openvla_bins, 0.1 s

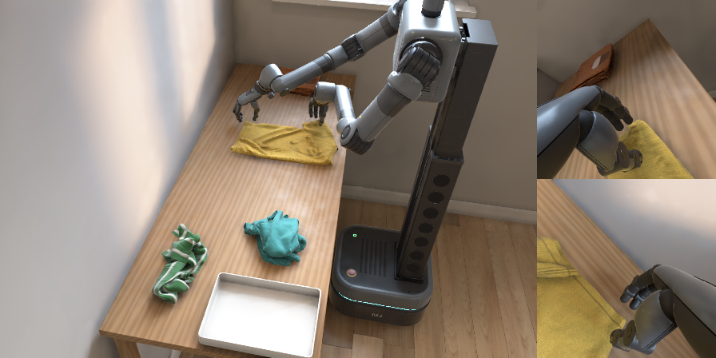R -90 -260 2049, 0 75 66, -100 0 0, 42, tips 17 17 124, 26 76 125, 6 76 125, -15 76 121. L 219 -258 2056, -1 75 66, 9 65 -75, 40, tips 17 -18 123, 26 -75 125, 6 -76 125, -15 -76 121. Base. Camera 1208, 1 -75 -66

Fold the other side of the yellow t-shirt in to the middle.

127 129 128 128 128 128 112 128 128 128 128 128 128 128 128 128 128 128 128 128 128 129 128 128 128 108 128 128 128 128 128 128 128 128 128 128 128 128 128 128 128
